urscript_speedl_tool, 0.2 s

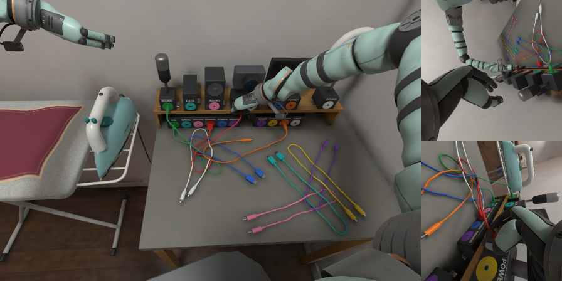R 118 500 523, -1 91 42, -100 1 -6, 0, tips 17 29 90, 16 43 91, 6 36 54. L -237 228 467, 45 53 72, -85 0 53, 20, tips 13 -23 105, 18 -55 105, 4 -56 105. Base. Head -19 46. Camera 609, 3 79 62, 100 -3 0

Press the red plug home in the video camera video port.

speedl(in_tool([0.015, 0.002, -0.005, 0.00, 0.00, 0.00]), a=5) # right
rq_move(255) # right
set_thumb([0.000, 0.000, 0.000]) # right
set_index([0.000, 0.000, 0.000]) # right
set_middle([0.000, 0.005, -0.003]) # right
speedl(in_tool([0.000, 0.001, 0.002, 0.00, 0.00, 0.00]), a=5) # left
rq_move(191) # left
set_thumb([0.000, 0.000, 0.000]) # left
set_index([0.000, 0.000, 0.000]) # left
set_middle([0.000, 0.000, 0.000]) # left
set_base([0.000, 0.000, 0.00])
set_head([0.00, 0.00])
